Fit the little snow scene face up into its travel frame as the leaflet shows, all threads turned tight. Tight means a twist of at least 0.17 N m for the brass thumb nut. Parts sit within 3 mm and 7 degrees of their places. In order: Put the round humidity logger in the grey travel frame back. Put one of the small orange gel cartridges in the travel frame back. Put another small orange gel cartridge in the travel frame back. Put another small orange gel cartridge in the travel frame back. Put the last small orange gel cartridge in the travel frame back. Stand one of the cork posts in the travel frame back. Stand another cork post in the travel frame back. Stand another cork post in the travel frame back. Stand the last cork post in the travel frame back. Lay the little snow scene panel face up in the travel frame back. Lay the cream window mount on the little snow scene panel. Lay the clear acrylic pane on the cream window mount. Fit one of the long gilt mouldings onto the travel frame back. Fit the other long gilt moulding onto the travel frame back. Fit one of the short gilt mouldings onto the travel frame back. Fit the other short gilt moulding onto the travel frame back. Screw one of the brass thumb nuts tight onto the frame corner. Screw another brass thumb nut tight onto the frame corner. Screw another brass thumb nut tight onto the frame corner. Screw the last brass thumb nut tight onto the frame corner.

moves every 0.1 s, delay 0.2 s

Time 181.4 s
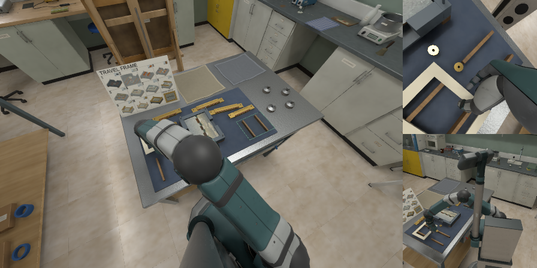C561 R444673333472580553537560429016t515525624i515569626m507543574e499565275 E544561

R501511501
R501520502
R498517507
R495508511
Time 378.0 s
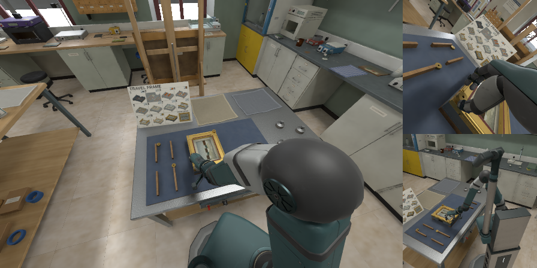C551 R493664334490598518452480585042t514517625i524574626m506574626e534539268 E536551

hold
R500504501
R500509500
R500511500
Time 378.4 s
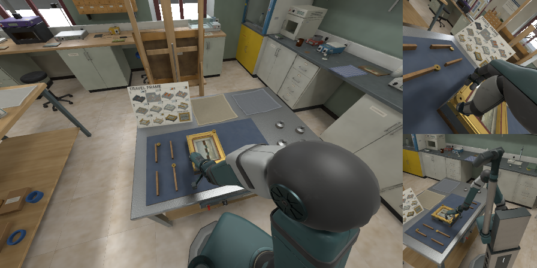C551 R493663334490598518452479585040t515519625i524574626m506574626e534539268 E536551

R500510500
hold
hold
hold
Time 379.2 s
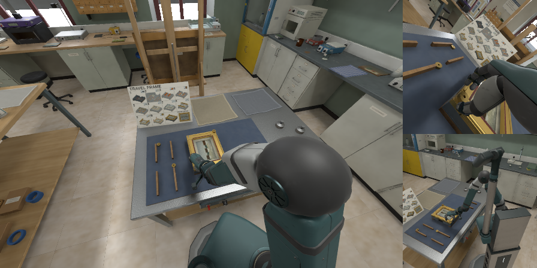C551 R492666335490598518452479585042t514517624i524574626m506574626e533541271 E536551

R486499506500498500500t501503500
R488500508t502506500
R492500511t501509500
R496501513t499511499
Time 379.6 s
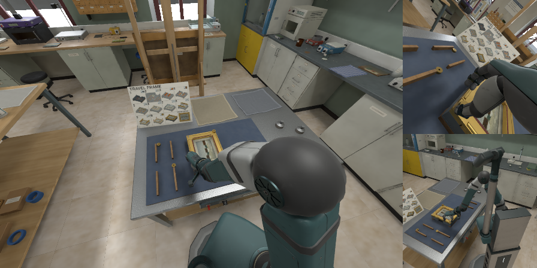C551 R488666337490598517450480584047t517512625i524574626m506574626e531542272 E536551

R502501513501502500500t496511499
R507501511t493508499
R511500507501503500500t492504499
R512499502500503500500t495500500
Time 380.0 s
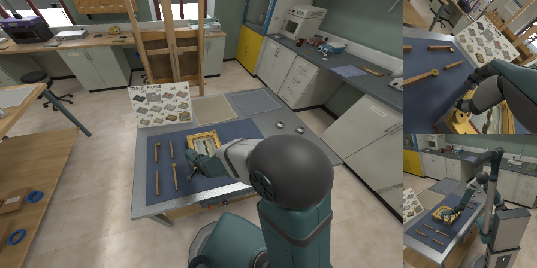C551 R488666342490598518452480585035t517524624i524574626m506574626e531543273 E536551

R511499498500502500500t499496500
R510500494t500493501
R508501490t501492501
R504502487t502490501
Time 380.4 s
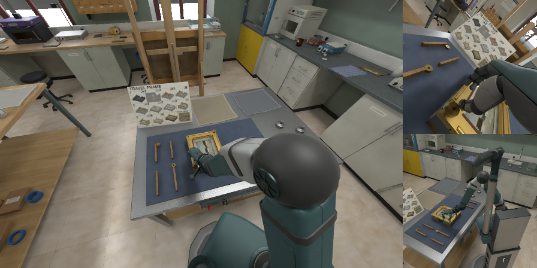C551 R493666341490598519455479587033t513527623i524574626m506574626e533542273 E536551

R499502486500498500500t503489501
R494502486t506487502
R494502487499498500500t509488502
R497504487t510491502
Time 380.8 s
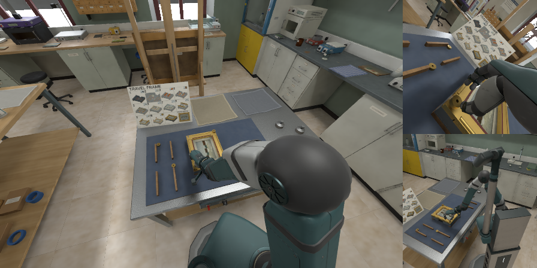C551 R492665337490598519452479585039t510520624i524574626m506574626e533541271 E536551

R502506492t507495501
R506505497t500503500
R505503499t497506499
hold
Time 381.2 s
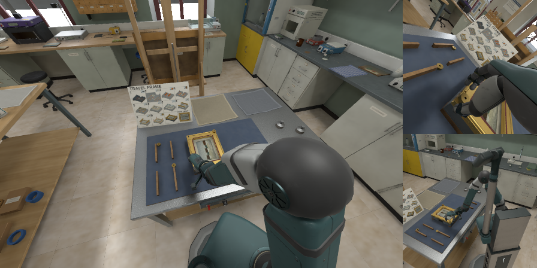C551 R493667334490598518452479585046t519513625i524574626m506574626e533541271 E536551

hold
Rt499502500
R500500501
R498497504
R496495507500500501500
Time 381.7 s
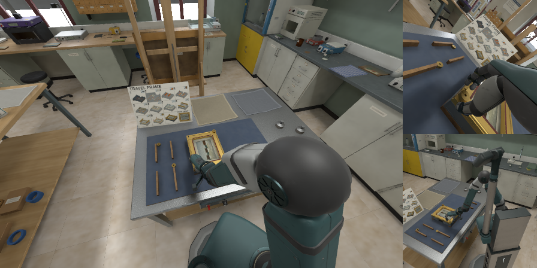C551 R493667334490598518452480585040t515519624i524574626m506574626e533541271 E536551

R491496507500499501500
R487499505500498500500
R486499506500498500500
R488500508t501507500
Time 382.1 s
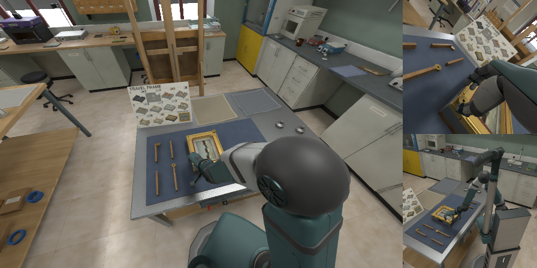C551 R489666336490598517451480585046t514513625i524574626m506574626e532541271 E536551

R492500512t501510499
R496500514t498511499
R502500513501501500500t495511499
R507500510501502500500t493508499
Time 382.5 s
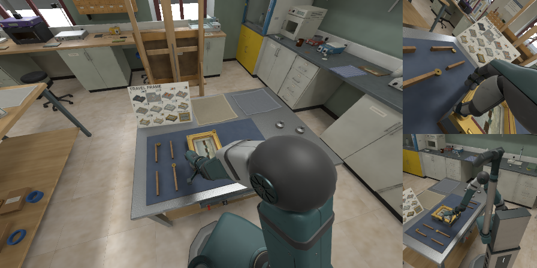C551 R487666341490598517451480585040t521519624i524574626m506574626e531543273 E536551

R510499507501502500500t492504499
R512499503500503500500t496499500
R511500498t500495501
R510500493500501500500
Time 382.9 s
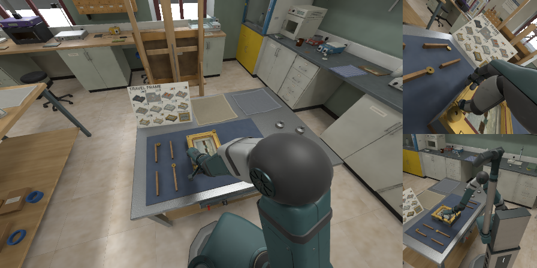C551 R491666343490598518455479587034t513525624i524574626m506574626e532543274 E536551

R508501489t502494501
R504501487t503492501
R498501486500498500500t504490501
R493501487500497500500t507488502
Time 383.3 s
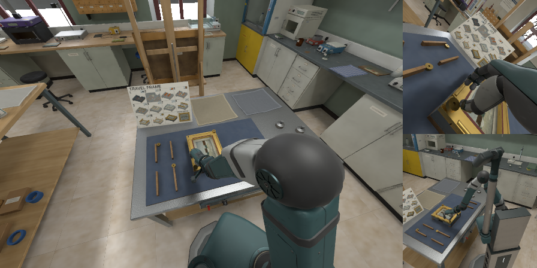C551 R493666340490598519455479587032t510527623i524574626m506574626e533542272 E536551

R489503490499497500500t510488502
R487504495499497500500t513491501
R487505501t514493501
R488506506t513496501
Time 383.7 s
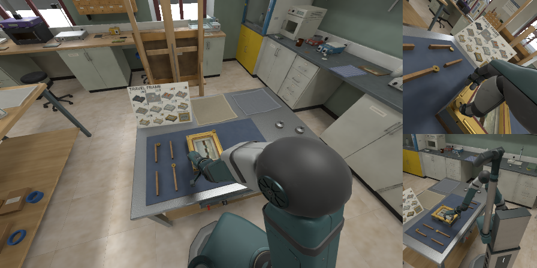C551 R490665337490598518451479584043t510517624i524574626m506574626e532541271 E536551

R491506510t513500501
R496504512t506504500
R503500511501502501500t497505500
R507499509500503501500t494506500
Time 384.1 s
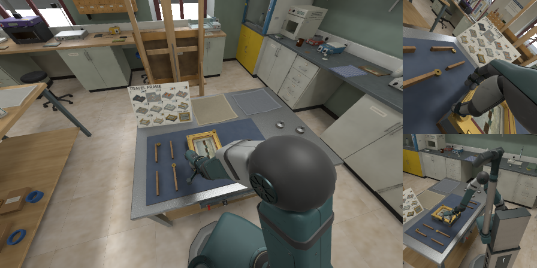C551 R487666341490598518451479585045t525514625i524574626m506574626e531543273 E536551

R510500507500503500500t489505500
R513500504t487503500
R514500497500502500500t488499500
R511500492t491496500
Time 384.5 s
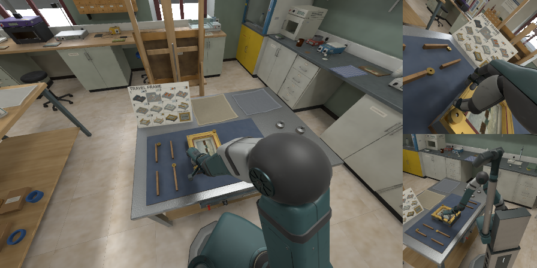C551 R491666343490598518455479587034t517525624i524574626m506574626e532543274 E536551

R507500489t494493500
R503500487500499499500t498492500
R499501487500498499500t501492500
R494501489500497500500t504493501
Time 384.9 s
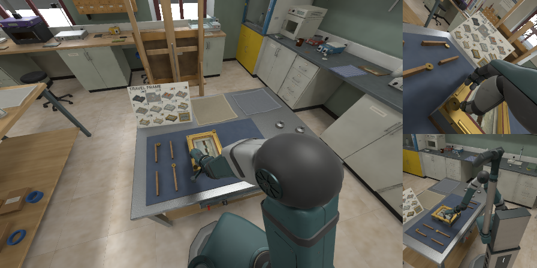C551 R493666340490598518455479587037t508523623i524574626m506574626e533542272 E536551

R489501492500497500500t506495501
R486501496500497500500t508498501
R486501502t510502501
R488501507500499501500t509506501
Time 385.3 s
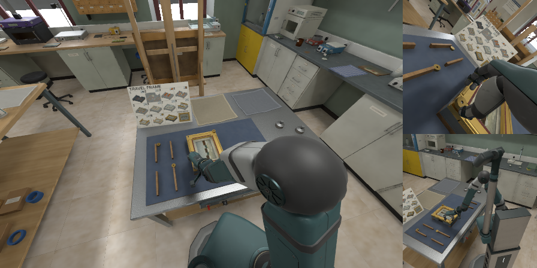C551 R490666336490598518451479585048t509511624i524574626m506574626e531541272 E536551

R492500511t505509500
R497499513500501500500t501510500
R503499513500502500500t499508499
R507500511501502500500t496506499
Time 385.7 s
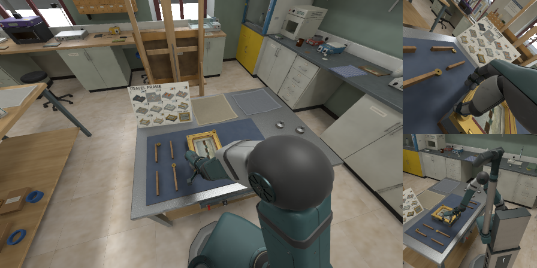C551 R487667340489598518451479585042t521517625i524574626m506574626e530543273 E536551

R510500507501502500500t493503499
R512500503500503500500t494500500
R512500497t495498500
R511500493500501500500t496496501
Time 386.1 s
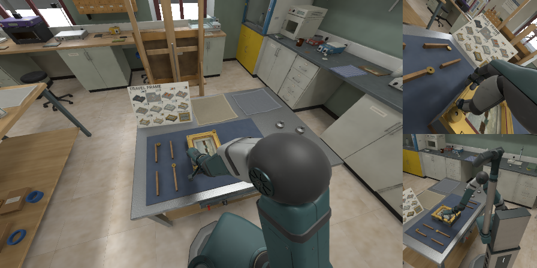C551 R490667343490598518454479586034t517525623i524574626m506574626e532543274 E536551

R508500489t497492501
R504499487500499500500t499490502
R498501487500498500500t501489502
R493502488500497500500t504487502
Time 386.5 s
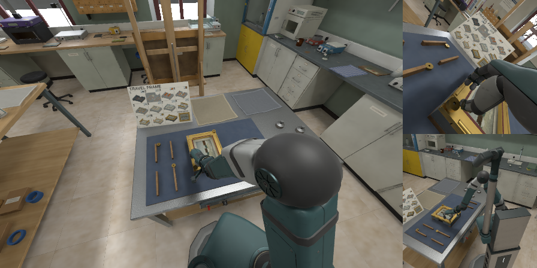C551 R493666339490598519454478586033t509526623i524574626m506574626e533542272 E536551

R489502491499497500500t507487502
R487503494499497500500t511488502
R486504500t514491501
R487505504500499501500t513498501
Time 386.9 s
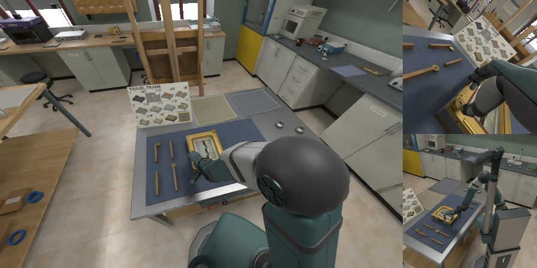C551 R490665337490598518451479584042t505517624i524574626m506574626e532541271 E536551

R491502504t511509500i500498499m500498499
R495499501500499500500t512514500i500497499m500497499
R501499497500494493500t511515500
R506500494500488485500t510515500i500499500
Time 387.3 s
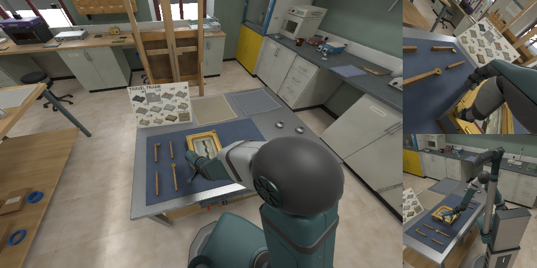C551 R487665338491598517449481584047t505510623i523572625m506572625e531541271 E536551

R510502492499484481500
R511504491499484482500
R507502494499490489500t501502500i500499500
Rt501498501i500501501
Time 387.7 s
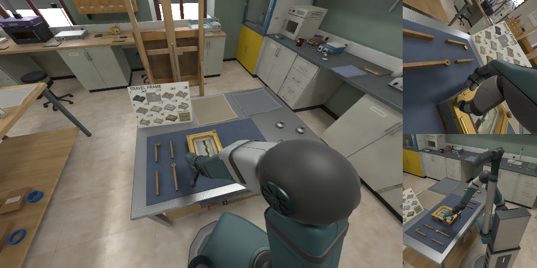C551 R492666334511598516430496571032t515524623i523571625m506571625e533540268 E536551

R500500500t501502500i500499500m500498500
R500500500500500500500t500500501i501500500m501500500
R501501500t500499501m500501501
R501507500m500501501
R501512499t500499500
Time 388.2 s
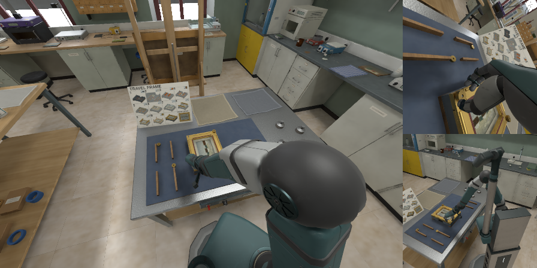C551 R493666334514598516427499569032t515524624i524571625m506571625e533539268 E536551

R500509500500499499500
hold
R500500499500500500500i499500500
hold
